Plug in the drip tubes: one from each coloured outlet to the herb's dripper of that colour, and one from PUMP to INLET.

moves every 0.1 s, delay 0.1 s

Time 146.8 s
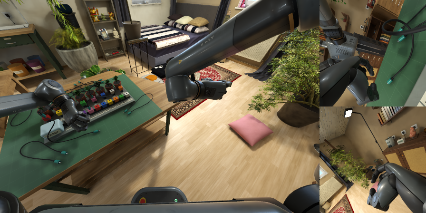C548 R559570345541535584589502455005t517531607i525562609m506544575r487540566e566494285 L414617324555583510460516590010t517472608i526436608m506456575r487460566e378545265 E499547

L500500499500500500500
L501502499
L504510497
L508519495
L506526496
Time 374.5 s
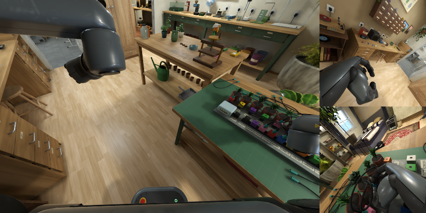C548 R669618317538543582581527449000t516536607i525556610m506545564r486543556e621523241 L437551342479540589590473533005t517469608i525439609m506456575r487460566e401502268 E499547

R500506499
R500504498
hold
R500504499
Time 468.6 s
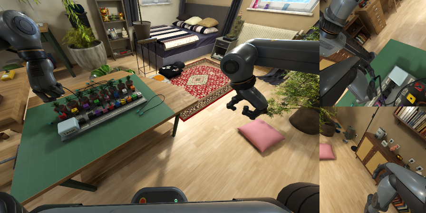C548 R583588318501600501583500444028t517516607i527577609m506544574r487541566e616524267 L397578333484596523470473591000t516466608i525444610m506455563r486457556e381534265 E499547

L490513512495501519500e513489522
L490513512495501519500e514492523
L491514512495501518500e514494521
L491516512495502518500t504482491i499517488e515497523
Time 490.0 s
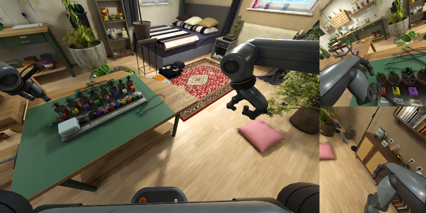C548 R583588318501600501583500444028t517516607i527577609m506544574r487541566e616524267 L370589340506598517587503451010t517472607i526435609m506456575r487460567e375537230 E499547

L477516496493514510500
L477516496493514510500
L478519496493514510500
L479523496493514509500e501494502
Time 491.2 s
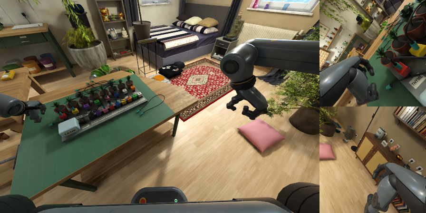C548 R583589318501600501583500444028t517516607i527577609m506544574r487541566e616524267 L346617335477597495548507413010t517472607i526435609m506456575r487460567e376534235 E499547

hold
L504513498499498503500
L507526496499497505500
L505531497499498504500
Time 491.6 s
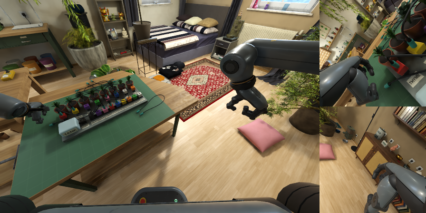C548 R583588318501600501583500444028t517516607i527577609m506544574r487541566e616524267 L347623334473596493550508414010t517472607i526435609m506456575r487460567e376534239 E499547

L502530500
L500526500
L500521499
L500514500
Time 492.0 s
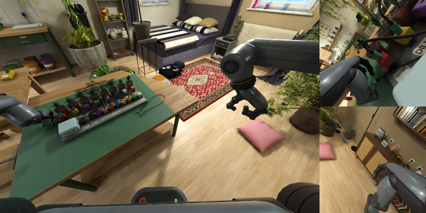C548 R583588318501600501583500444028t517516607i527577609m506544574r487541566e616524267 L348634333472596492551508414010t517472607i526435609m506456575r487460567e376534246 E499547

L500509500
L501505500e499504501
hold
hold
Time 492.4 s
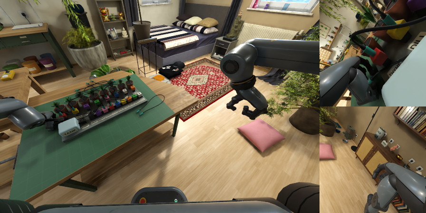C548 R583588318501600501583500444028t517516607i527577609m506544574r487541566e616524267 L348636334472596492551508414009t517472607i526435609m506456575r487460567e376535248 E499547

hold
L500501500
L500503500
hold
hold
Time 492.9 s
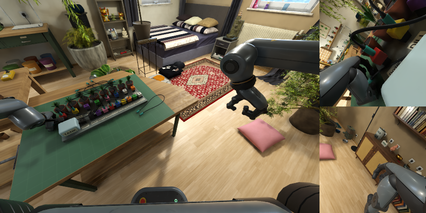C548 R583588318501600501583500444028t517516607i527577609m506544574r487541566e616524267 L347637334472596493551508414009t517472607i526435609m506456575r487460567e376535248 E499547

Lt501501501
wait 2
L500499500
L500496500i500500501
L499496500t501501501
hold
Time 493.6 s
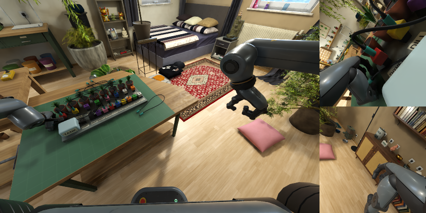C548 R583588318501600501583500444028t517516607i527577609m506544574r487541566e616524267 L348636334472596492551508414010t518472608i526435609m506456575r487460567e376535247 E499547

L500499500t499500500
Li500500499
Lt500497499i500504499
Lt500495500i499505500
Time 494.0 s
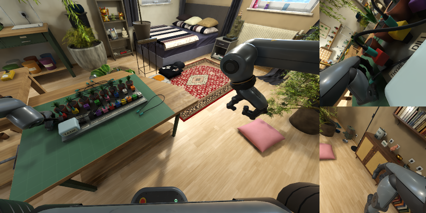C548 R583588318501600501583500444028t517516607i527577609m506544574r487541566e616524267 L347635334472596493551508414009t517472608i525436609m506456575r487460567e376535247 E499547

hold
Lt500497500i500505500
Li499505500
Lt500498500i499505500
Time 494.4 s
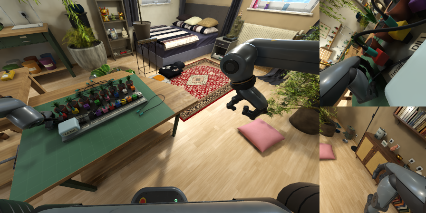C548 R583588318501600501583500444028t517516607i527577609m506544574r487541566e616524267 L347635334472596493551508414002t517468608i525442609m506456575r487460567e376535247 E499547

Lt500499499i500502499
Lt501493496i499507495m500500498r500500498
Lt502487493i499512491m500500497r500500497
Lt503485492i499514490m500500497r500500497
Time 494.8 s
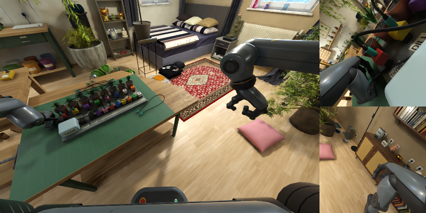C548 R583588318501600501583500444028t517516607i527577609m506544574r487541566e616524267 L347635334472596493551508414000t517466606i525444608m506456573r487460565e376535247 E499547

Lt503485493i499515490m500500497r500500497
Lm500500497r500500497
Lt504486495m500500497r500500497
Lm500500497r500500497
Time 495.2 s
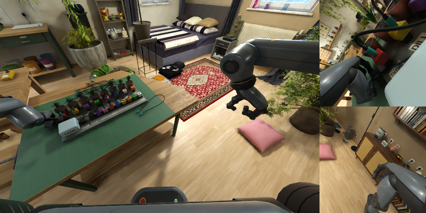C548 R583588318501600501583500444028t517516607i527577609m506544574r487541566e616524267 L347635334472596493551508414000t515465606i525444608m506456569r487460561e376535247 E499547

hold
Lt503490496i499512493m500500498
Lt501497499i500504498m500500501r500500501
Lt500501500i500500499
Lt500501500i500499500
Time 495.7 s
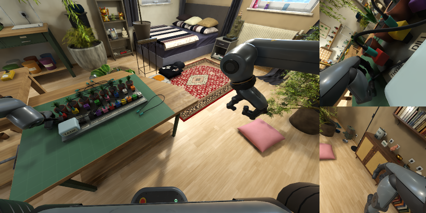C548 R583588318501600501583500444028t517516607i527577609m506544574r487541566e616524267 L347635334472596493551508414000t515465606i525444609m506456567r487460560e376535247 E499547

Lt500502500i500498500
Li500498500
Lt501506500i501493500m500500501r500500501
Lt502506501m500500504r500500503
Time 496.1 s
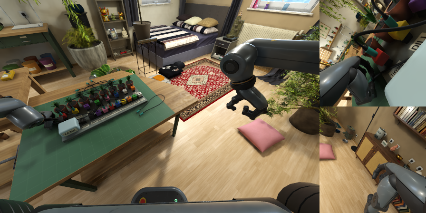C548 R583588318501600501583500444028t517516607i527577609m506544574r487541566e616524267 L347635334472596493551508414003t515468606i525441609m506456568r487460561e376535247 E499547

Lt502504501m500500505r500500504
Lt501500501m500500504r500500504
Lm500500503r500500503
hold
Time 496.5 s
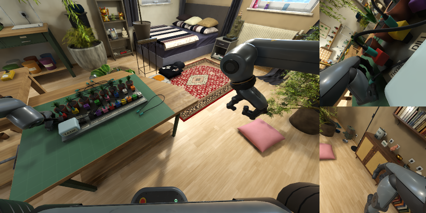C548 R583588318501600501583500444028t517516607i527577609m506544574r487541566e616524267 L347635334472596493551508414010t517472608i526435609m506456574r487460565e376535247 E499547

hold
L499500500
L498500499
hold
hold
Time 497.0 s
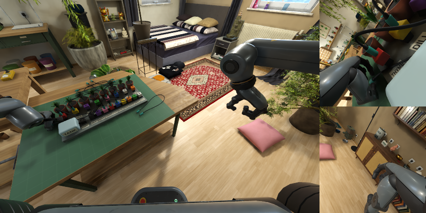C548 R583588318501600501583500444028t517516607i527577609m506544574r487541566e616524267 L347635333472596493551508414009t517472608i526435609m506456575r487460566e376535246 E499547

hold
Lt500496500i499505500
hold
Li499506500
Li499506500
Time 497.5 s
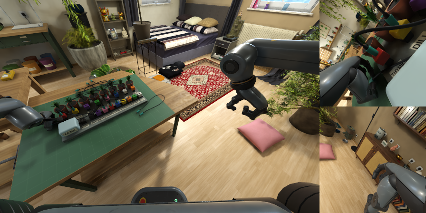C548 R583588318501600501583500444028t517516607i527577609m506544574r487541566e616524267 L347635333472596493551508414003t517468608i525440609m506456575r487460566e376535246 E499547

Lt500499500i499506500
Lt500502500i500501499
Lt501495497i499505496m500500499r500500499
Lt502488494i499510493m500500497r500500497
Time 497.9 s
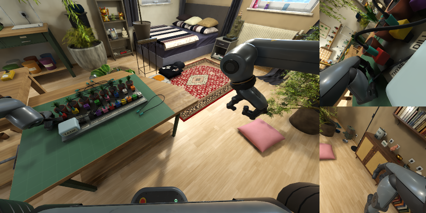C548 R583588318501600501583500444028t517516607i527577609m506544574r487541566e616524267 L347635333472596493551508414002t517468607i525444609m506456575r487460566e376535246 E499547

Lt503484492i499514491
Lm500500497r500500497
Lt503485494i499515491m500500497r500500497
Lm500500497r500500497
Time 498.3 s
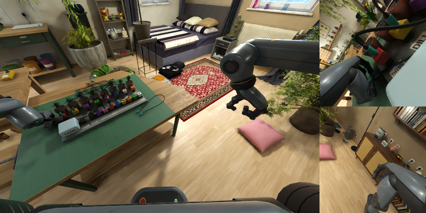C548 R583588318501600501583500444028t517516607i527577609m506544574r487541566e616524267 L347635333472596493551508414000t515465606i525445609m506456571r487460562e376535246 E499547

Lt504486494i499515490m500500497r500500497
Lm500500497r500500497
hold
Lt503493497i500508495r500500499
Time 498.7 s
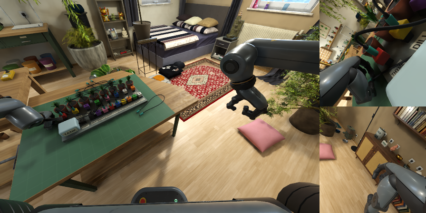C548 R583588318501600501583500444028t517516607i527577609m506544574r487541566e616524267 L347635333472596493551508414000t515465606i525445609m506456567r487460558e376535246 E499547

Lt500499500i500501500m500500502r500500502
Lt500501500i500499500m500500502r500500502
Lt500502500i500499500
Li500498499
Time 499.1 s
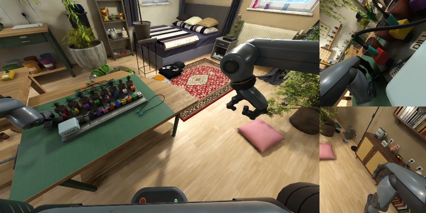C548 R583588318501600501583500444028t517516607i527577609m506544574r487541566e616524267 L347635333472596493551508414001t514467606i525443610m506456569r487460560e376535246 E499547

Lt500502499i500498499
Lt502507500i501491499m500500502r500500502
Lt502506501i501493500m500500504r500500504
Lt502503501m500500505r500500505
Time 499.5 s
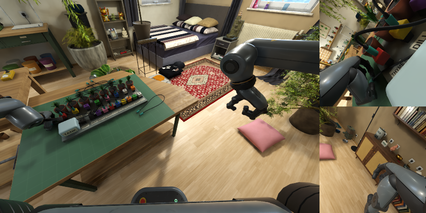C548 R583588318501600501583500444028t517516607i527577609m506544574r487541566e616524267 L347635333472596493551508414010t516472606i526436609m506456571r487460562e376535246 E499547

Lt501499501r500500504
Lt501499501m500500502
Li500501500m500500501
Lr500500501
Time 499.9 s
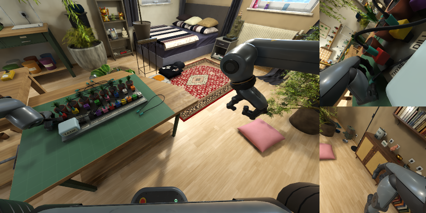C548 R583588318501600501583500444028t517516607i527577609m506544574r487541566e616524267 L347635333472596493551508414010t517472607i526435609m506456574r487460566e376535246 E499547

L501500500
hold
hold
hold
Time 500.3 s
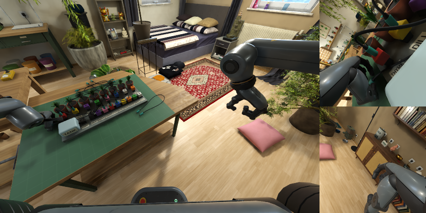C548 R583588318501600501583500444028t517516607i527577609m506544574r487541566e616524267 L347635333472596493551508414010t517472608i526436609m506456574r487460567e376535247 E499547

Lt500496500i499505500
hold
Lt500496500i499505500
Li499505500
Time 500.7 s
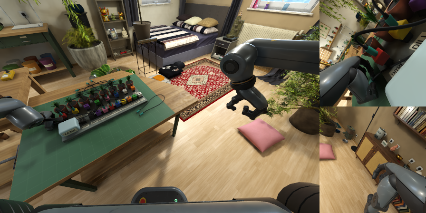C548 R583588318501600501583500444028t517516607i527577609m506544574r487541566e616524267 L347635333472596493551508414004t517469608i525441609m506456574r487460567e376535247 E499547

Li499505500
Lt500502500i500501500
Lt501496497i500505496m500500499r500500499
Lt502488494i499510493m500500497r500500497
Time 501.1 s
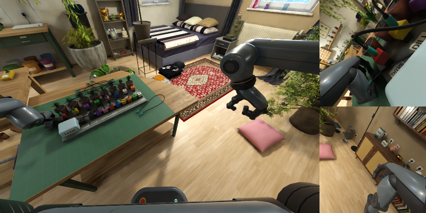C548 R583588318501600501583500444028t517516607i527577609m506544574r487541566e616524267 L347635333472596493551508414002t517469607i525444609m506456574r487460566e376535247 E499547

Lt503484492i499513491
Lm500500497r500500497
Lt503486494i499514491m500500497r500500497
Lm500500497r500500497
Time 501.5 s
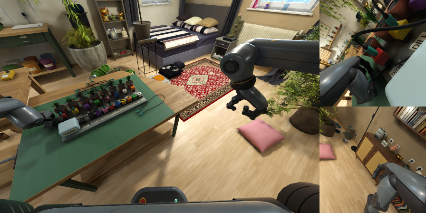C548 R583588318501600501583500444028t517516607i527577609m506544574r487541566e616524267 L347635333472596493551508414000t516465605i525444608m506456570r487460563e376535247 E499547

Lm500500497r500500497
Lm500500497r500500497
hold
Lt502493498i499508496
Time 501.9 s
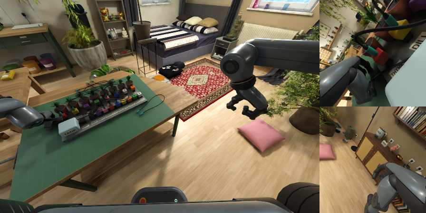C548 R583588318501600501583500444028t517516607i527577609m506544574r487541566e616524267 L347635333472596493551508414000t516465606i525445608m506456567r487460559e376535247 E499547

Lt501500500i500501500m500500502r500500502
Lt500501500i500499500m500500502r500500502
Lt500501499i500498499
Lt500502499i500498499
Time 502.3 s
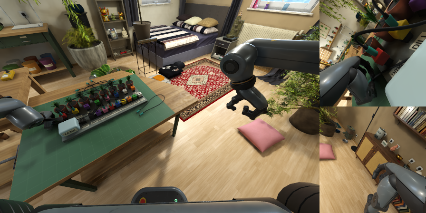C548 R583588318501600501583500444028t517516607i527577609m506544574r487541566e616524267 L347635333472596493551508414001t515467606i525443609m506456568r487460560e376535247 E499547

hold
Li500499500
Li500498500m500500501r500500501
Lt501499501i500497500m500500503r500500503
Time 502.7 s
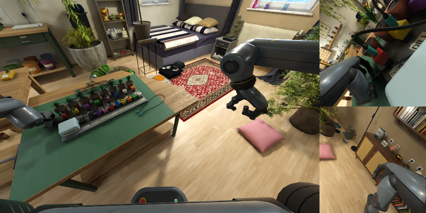C548 R583588318501600501583500444028t517516607i527577609m506544574r487541566e616524267 L347635333472596493551508414004t515469605i525441608m506456569r487460561e376535247 E499547

Lt501500502i500498501m500500505r500500504
L500499500t502500502r500500504
L498498500m500500503
L498498500
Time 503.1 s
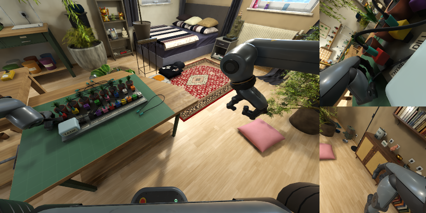C548 R583588318501600501583500444028t517516607i527577609m506544574r487541566e616524267 L347635333472596492551508414005t517469607i525439609m506456574r487460565e376535246 E499547

Lr500500501
Lm500500501
hold
hold
Lt500495500i500505500
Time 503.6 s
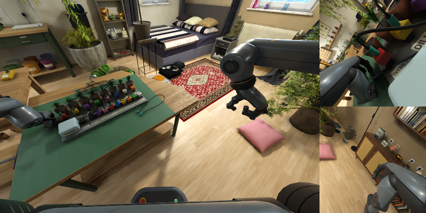C548 R583588318501600501583500444028t517516607i527577609m506544574r487541566e616524267 L347635333472596493551508414005t517469608i525439609m506456575r487460566e376535246 E499547

hold
Li500505500
Lt501499498i500503498
Lt501493496i499508495m500500497r500499498
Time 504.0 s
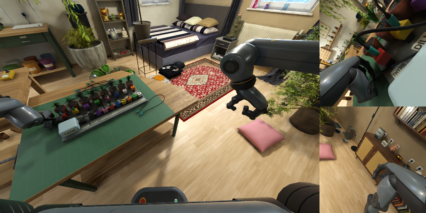C548 R583588318501600501583500444028t517516607i527577609m506544574r487541566e616524267 L347635333472596493551508414000t517466608i525442610m506456575r487460566e376535246 E499547

Lt502486492i499513491r500500497
Lt503485492i499514490m500500497r500500497
Lt503484492i499515490m500500497r500500497
Lt503488495i499512493m500500497r500500497
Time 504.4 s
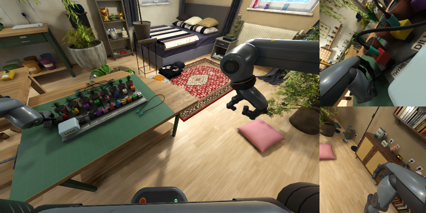C548 R583588318501600501583500444028t517516607i527577609m506544574r487541566e616524267 L347635333472596493551508414000t516465607i525443609m506456572r487460563e376535246 E499547

Lt502493497i499508496m500500497r500500497
Lm500500497r500500497
L500493500500499499500m500500497
L500480500501497498500t502493497m500500497r500499498
